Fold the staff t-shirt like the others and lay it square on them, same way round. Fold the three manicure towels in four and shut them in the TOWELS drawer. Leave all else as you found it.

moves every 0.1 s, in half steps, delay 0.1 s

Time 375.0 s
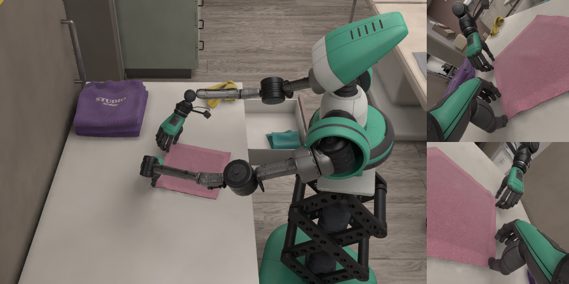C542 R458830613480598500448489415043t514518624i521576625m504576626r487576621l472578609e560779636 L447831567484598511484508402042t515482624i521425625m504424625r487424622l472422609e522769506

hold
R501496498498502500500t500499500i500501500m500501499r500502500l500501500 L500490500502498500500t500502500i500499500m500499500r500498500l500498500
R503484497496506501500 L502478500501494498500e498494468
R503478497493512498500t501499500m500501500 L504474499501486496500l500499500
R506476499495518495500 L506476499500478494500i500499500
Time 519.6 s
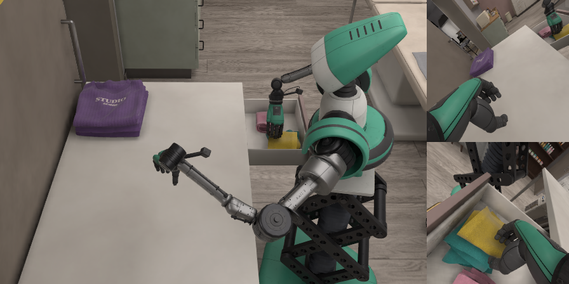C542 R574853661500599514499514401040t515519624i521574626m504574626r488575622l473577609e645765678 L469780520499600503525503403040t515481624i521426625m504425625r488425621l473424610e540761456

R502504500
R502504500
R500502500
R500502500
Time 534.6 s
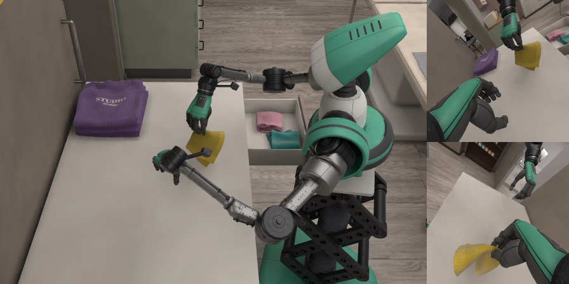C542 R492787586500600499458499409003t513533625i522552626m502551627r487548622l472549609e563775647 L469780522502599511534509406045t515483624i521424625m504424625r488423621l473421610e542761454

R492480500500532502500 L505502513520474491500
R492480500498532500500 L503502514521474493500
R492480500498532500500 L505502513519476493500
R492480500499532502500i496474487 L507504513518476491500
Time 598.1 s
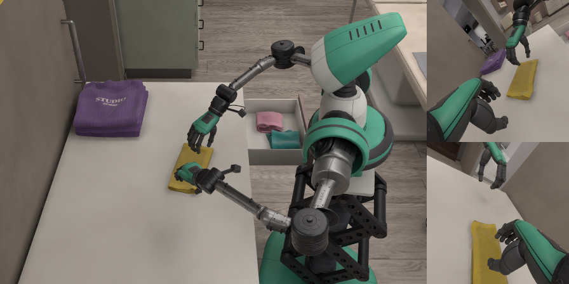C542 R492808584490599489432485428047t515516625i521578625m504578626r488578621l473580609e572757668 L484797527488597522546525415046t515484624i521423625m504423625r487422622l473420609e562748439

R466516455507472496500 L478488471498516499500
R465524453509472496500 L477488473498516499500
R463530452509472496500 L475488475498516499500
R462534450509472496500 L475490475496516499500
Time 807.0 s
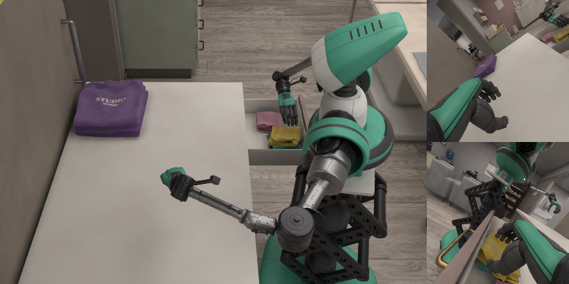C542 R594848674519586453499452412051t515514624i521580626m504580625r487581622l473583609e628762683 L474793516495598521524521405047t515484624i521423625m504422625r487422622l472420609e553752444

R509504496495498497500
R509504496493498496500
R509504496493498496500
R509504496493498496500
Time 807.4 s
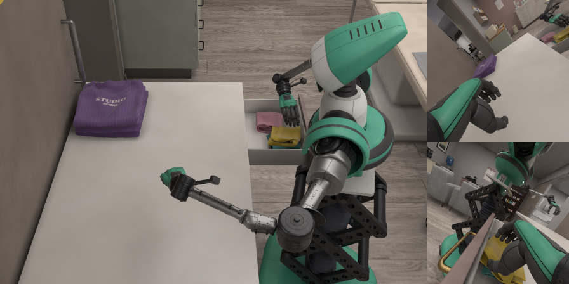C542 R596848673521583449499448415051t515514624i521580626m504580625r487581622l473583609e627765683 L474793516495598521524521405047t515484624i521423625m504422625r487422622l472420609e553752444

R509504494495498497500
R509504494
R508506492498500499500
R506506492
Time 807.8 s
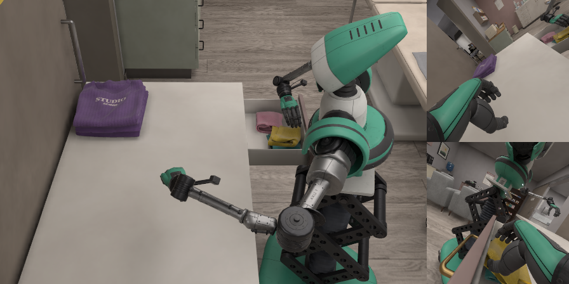C542 R598849671523581446499445417051t515514624i521580626m504580625r487581622l473583609e627767682 L474793516495598521524521405047t515484624i521423625m504422625r487422622l472420609e553752444

R504506491
R502506491
R501504489
R501504489
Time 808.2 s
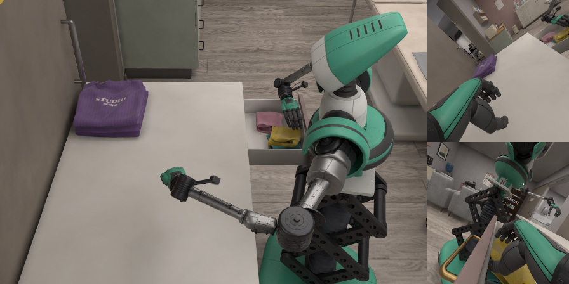C542 R599851670524580445499444417051t515514624i521580626m504580625r487581622l473583609e627767682 L474793516495598521524521405047t515484624i521423625m504422625r487422622l472420609e553752444

R501504489
R501502489
R501500489
R501500487
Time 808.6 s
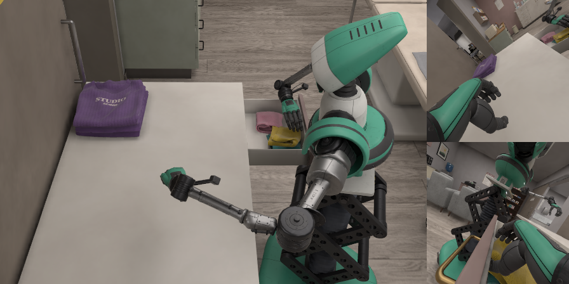C542 R599852667524580445499444417051t515514624i521580626m504580625r487581622l473583609e628767682 L474793516495598521524521405047t515484624i521423625m504422625r487422622l472420609e553752444

R501500487
R501500487
R499500490
R498500490
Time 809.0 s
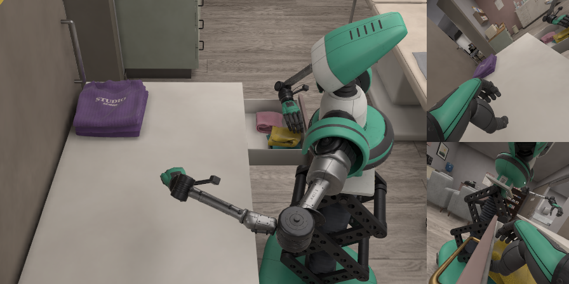C542 R599852665524580445499444417051t515514624i521580626m504580625r487581622l473583609e628766682 L474793516495598521524521405047t515484624i521423625m504422625r487422622l472420609e553752444

R495498495499500502500
R491498498499502504500
R488496501499502504500
R488496503499502502500
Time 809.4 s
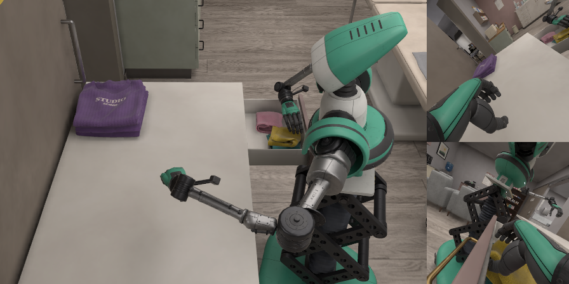C542 R598852663523580445499444417051t515514624i521580626m504580625r487581622l473583609e628766682 L474793516495598521524521405047t515484624i521423625m504422625r487422622l472420609e553752444

R488496503499502502500
R490496502499502502500
R490496502499502502500
R490496502499502504500
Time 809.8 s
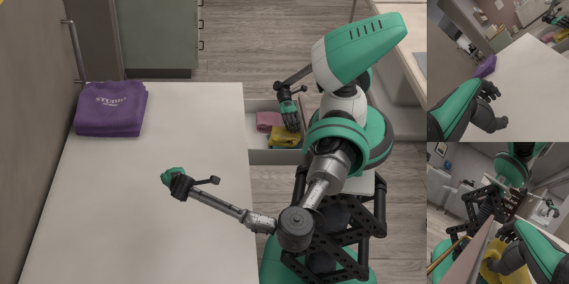C542 R596851664520580444499443418051t515514624i521580626m504580625r487581622l473583609e628767682 L474793516495598521524521405047t515484624i521423625m504422625r487422622l472420609e553752444

R490496502499502504500
R490496502
R490496501499502502500
R490496501499504504500
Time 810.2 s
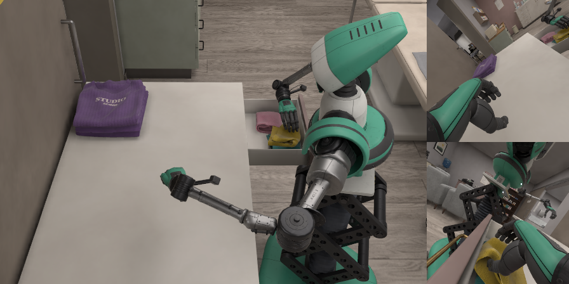C542 R593850664518580443499442418051t515514624i521580626m504580625r487581622l473583609e627767682 L474793516495598521524521405047t515484624i521423625m504422625r487422622l472420609e553752444

R490496502
R490494502500502502500
R490494501499502502500
R490496501499502504500
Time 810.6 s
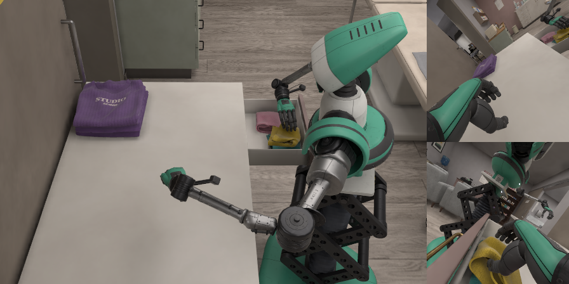C542 R591849665515580443499442419051t515514624i521580626m504580625r487581622l473583609e627767682 L474793516495598521524521405047t515484624i521423625m504422625r487422622l472420609e553752444

R492496500
R494496501500502502500
hold
hold
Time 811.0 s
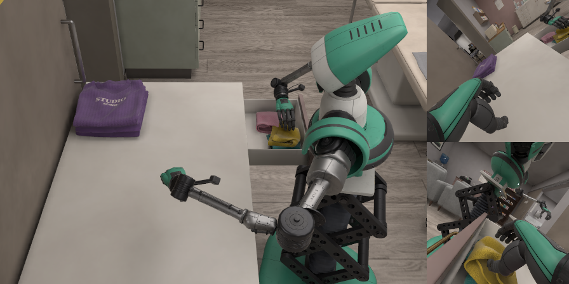C542 R589848665512581442499442419051t515514624i521580626m504580625r487581622l473583609e627767682 L474793516495598521524521405047t515484624i521423625m504422625r487422622l472420609e553752444

hold
hold
R500502498507500502500t500505500i500495500m500495500r500495500l500496500
R500504498514502505500
R502504500516502506500t500505500i500495500m500495500r500495500l500496500
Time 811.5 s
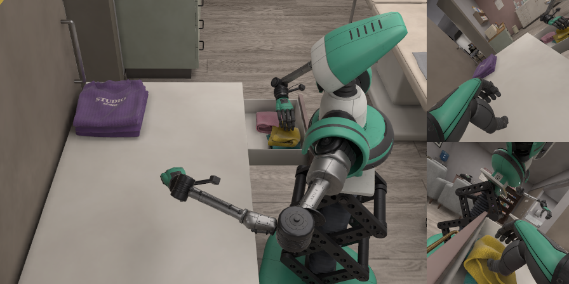C542 R589849665511583445499444417047t515516624i521578626m504578625r487578622l473581609e628766682 L474793516495598521524521405047t515484624i521423625m504422625r487422622l472420609e553752444

R502502500516504506500t500504500i500494500m500495500r500495500l500496500
R500502500516504506500t500504500i500494500m500495500r500495500l500496500
R500502500518502506500t500504500i500494500m500495500r500495500l500496500
R500502502518502506500t500504500i500494500m500495500r500495500l500496500
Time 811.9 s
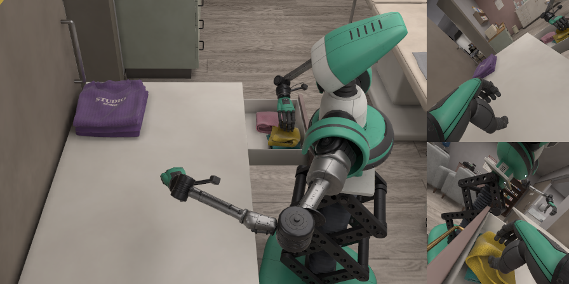C542 R589850665506589455499455411035t515521624i521571626m504571625r488572622l473576609e631759684 L474793516495598521524521405047t515484624i521423625m504422625r487422622l472420609e553752444

R502502501516502504500t500504500i500494500m500495500r500495500l500496500
R503502503509502504500t499504500i500494500m500495500r500495500l500495500
R501502506t499504500i500494500m500495500r500495500l500495500
R500502506t500505500i500494500m500495500r500495500l500495500
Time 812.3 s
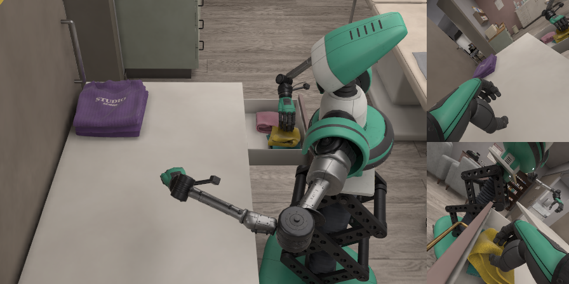C542 R589851666503593464499464407023t515526624i521563626m504565625r488566622l473570609e633754684 L474793516495598521524521405047t515484624i521423625m504422625r487422622l472420609e553752444

R500502506t500505500i500493500m500495500r500495500l500495500
R500502506t500505500i500493500m500495500r500495500l500495500
R500502506t500505500i500493499m500495500r500495500l500495500
R500502506t500505500i500492499m500495500r500495500l500494500
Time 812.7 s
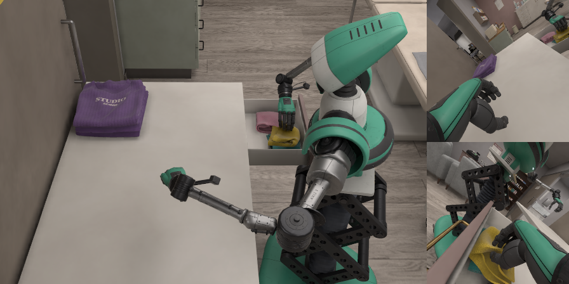C542 R589851667503593464499464407012t515531625i521556626m504559626r488560622l472564609e632755684 L474793516495598521524521405047t515484624i521423625m504422625r487422622l472420609e553752444

Rt500506500i500493499m500494500r500495500l500494500
R501500504t500507499i500492498m500494499r500494500l500494500
R501500504t500504499m500494499r500494500l500494500
Ri499496499m500493499r500494500l500494500
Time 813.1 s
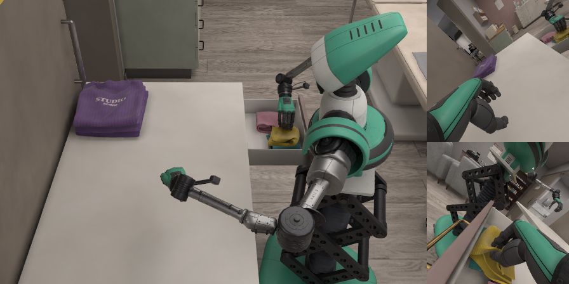C542 R589851668503593464499464407007t515531626i522553626m504554626r487553622l472557610e632755684 L474793516495598521524521405047t515484624i521423625m504422625r487422622l472420609e553752444

Ri499496499r500495500l500494500
R500500500t501514496i499492497m500497498l501495500
Rt503530489i498484493m501494495
Rt505543479i497476488m501490493
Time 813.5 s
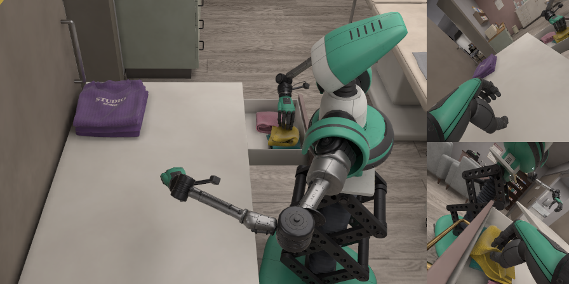C542 R589852668503593464499464407006t515531625i522552626m504551626r487547622l472550610e632755684 L474793516495598521524521405047t515484624i521423625m504422625r487422622l472420609e553752444

Rt506545476i497474487m501488493
Rm501487493
hold
Rt506544476i497472486
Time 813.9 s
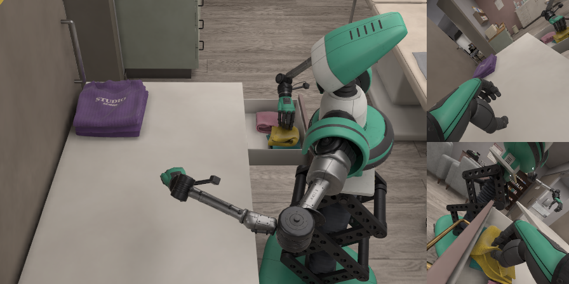C542 R589852668503593464499464407003t515534625i521553626m501552625r487547622l473549610e632755684 L474793516495598521524521405047t515484624i521423625m504422625r487422622l472420609e553752444

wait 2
R498498500m504487493
R496498499
R492496500
R490496501
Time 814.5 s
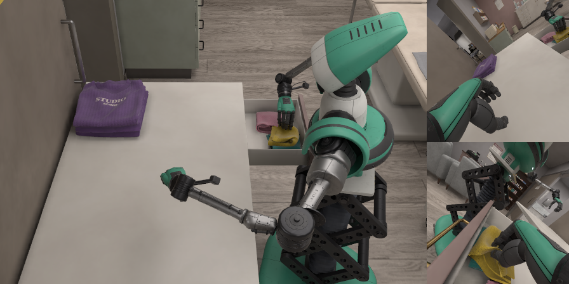C542 R588851668503593464499464407003t515534625i521552626m501552626r487547622l473549610e632756684 L474793516495598521524521405047t515484624i521423625m504422625r487422622l472420609e553752444

R488496501502500500500
R488496501
R490498501
R490500501
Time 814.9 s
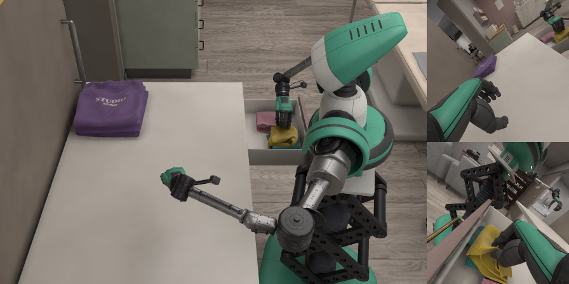C542 R586851669503593464499464407003t515534625i521552626m501552626r487547622l473549610e632756684 L474793516495598521524521405047t515484624i521423625m504422625r487422622l472420609e553752444

R488500501
R488500503
R490500502
R494500501
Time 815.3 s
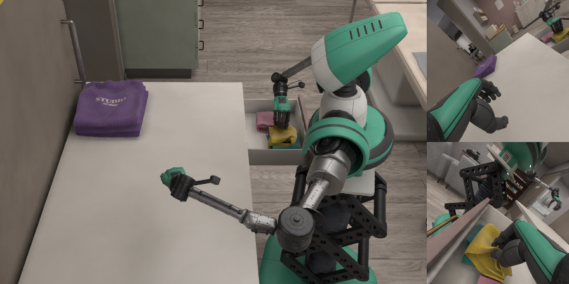C542 R584851669503593464499464407003t515534625i521552626m501552626r487547622l473549610e631758684 L474793516495598521524521405047t515484624i521423625m504422625r487422622l472420609e553752444

hold
hold
R499498502t506543478
Rt504531486i498485493m503494496r499507501l499505500
R499498502t501505497i500505499m503510499r499517501l497519501
